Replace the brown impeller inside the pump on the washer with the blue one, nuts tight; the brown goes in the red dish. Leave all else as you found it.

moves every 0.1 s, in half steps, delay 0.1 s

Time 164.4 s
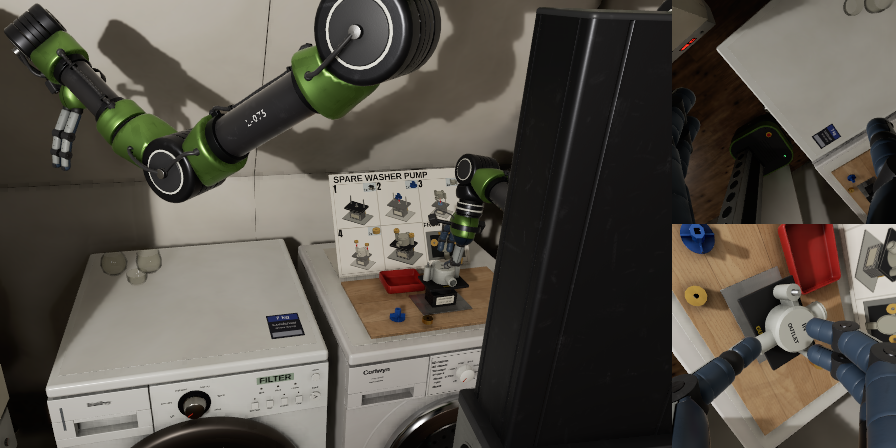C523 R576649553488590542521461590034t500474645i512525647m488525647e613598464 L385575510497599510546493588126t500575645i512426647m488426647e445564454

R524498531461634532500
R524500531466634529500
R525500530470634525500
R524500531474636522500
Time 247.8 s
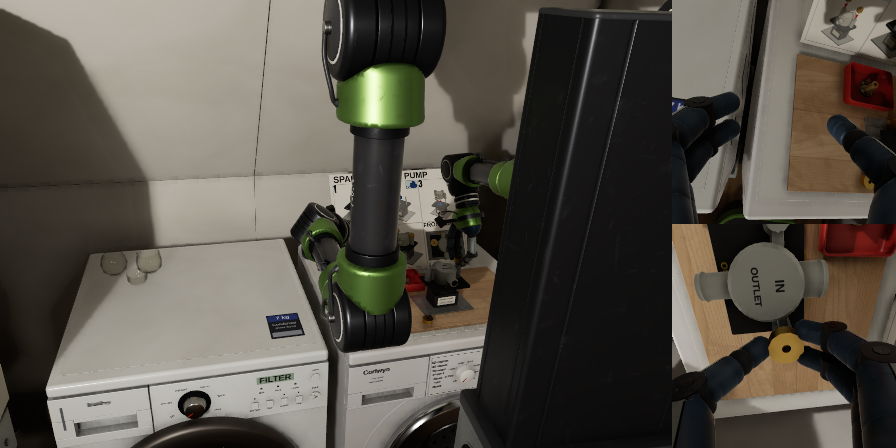C523 R587658567501599511489490599017t500482644i512516646m488516646e605575498 L508646539497574567595481526067t500543646i512459646m488458647e514604413

R498502495497652503500
R500502496496652505500
R500502496498652504500
R500502496498654504500
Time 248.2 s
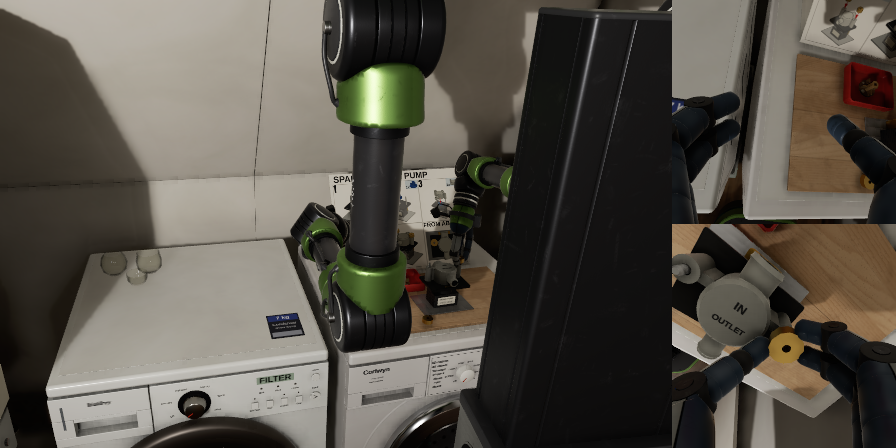C523 R587658567508599506565490575017t500482644i512516646m488516646e610580494 L508646539497574567595481526067t500543645i512459646m488458647e514604413

R499502497500654504500
R499502497500654504500
R501502498500652504500
R501502498500652504500
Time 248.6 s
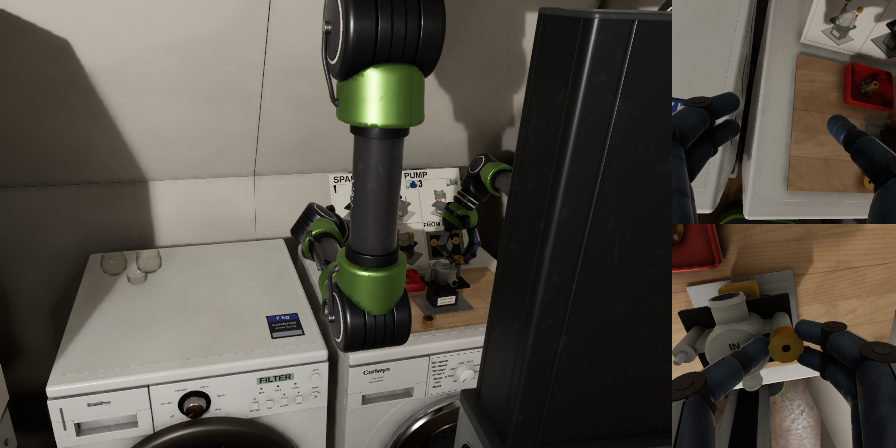C523 R587658567510599499599490502017t500482644i512516646m488516646e613588484 L508646539497574567595481526067t500543645i512459646m488458647e514604413

R501502498501648503500
R501502498503630503500
R500500500503604503500
R498502499504566502500
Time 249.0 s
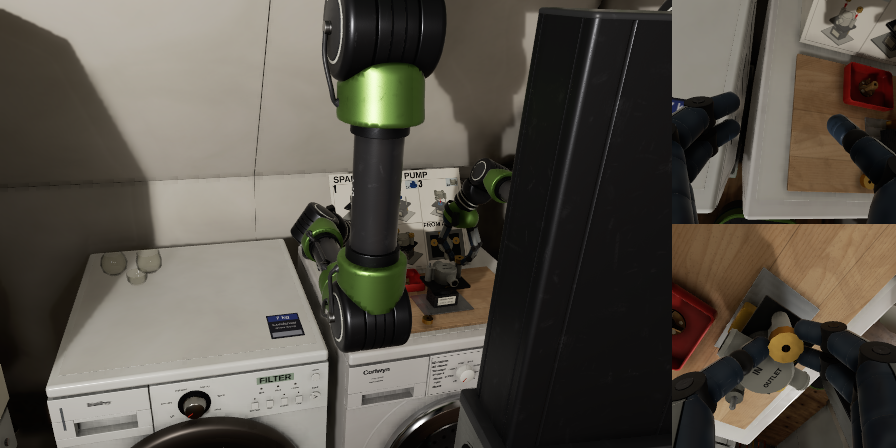C523 R587658567506600493576491435017t500482644i512516646m488516646e614593475 L508646539497574567595481526067t500543646i512459646m488458647e514604413

hold
R499502497502514501500
hold
hold
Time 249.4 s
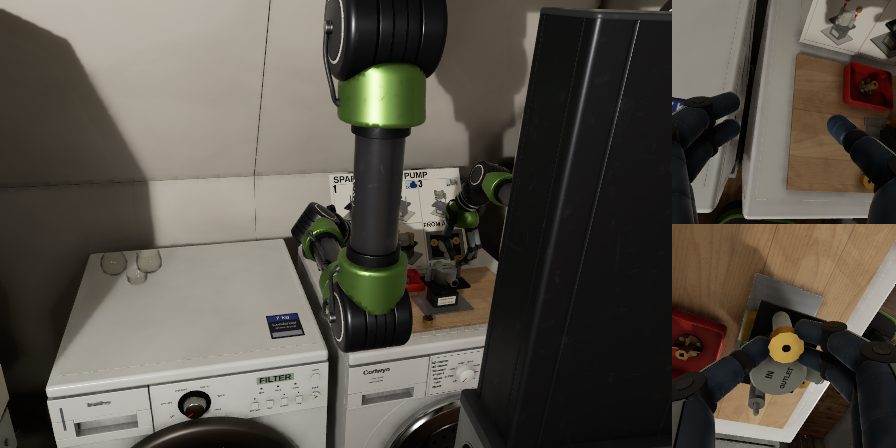C523 R587658567504600493565492425017t500482644i512516646m488516646e614594474 L508646539497574567595481526067t500543646i512459646m488458647e514604413

hold
R499500497504498502500t500508498i500494498m500493498
R500500496507492503500t500503499i500498499m500498499
R500500496507474503500t500499500i500501500m500501500
R500500496504448502500t500498500i500502500m500502500
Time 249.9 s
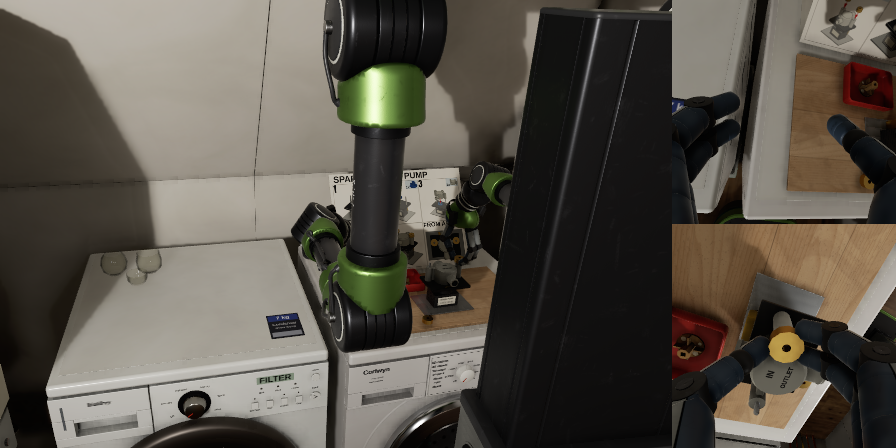C523 R587658567504600495567494426019t500482645i512518646m488517646e614595472 L508646539497574567595481526067t500543646i512459646m488458647e514604413

R500498494502414501500t500497500i500503500m500503500
R500496494500384500500t500496500i500503500m500504500
R502494496502364501500t500493500i500506500m500507500
R502494496501354503500t500495500
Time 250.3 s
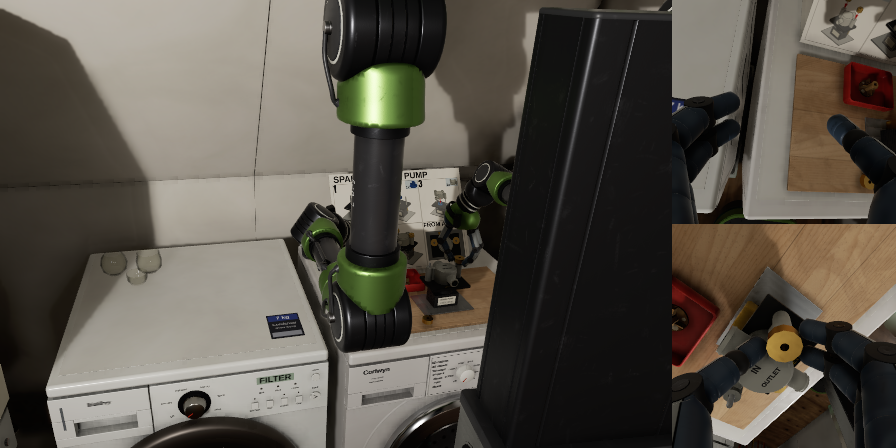C523 R587658566506600498593494464026t500477645i512521646m488521646e615592478 L508646539497574567595481526067t500543645i512459646m488458647e514604413

R501494498499350502500
R499494497499350502500t500499501
R500494496499350502500i500501501
R500496496497350501500
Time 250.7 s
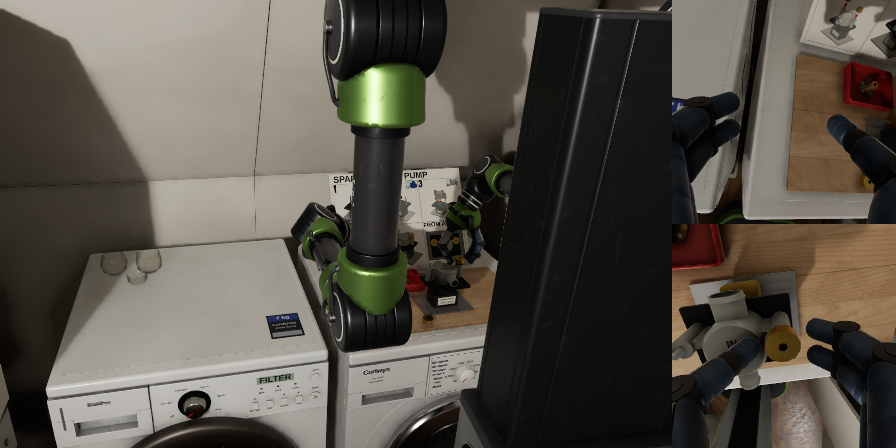C523 R587658567506600503590493543035t500473645i512525646m488525646e613584490 L508646539497574567595481526067t500543646i512459646m488458647e514604413

R502496496497348501500
R502494496496348500500
R504494495496350498500
R502494494498350499500
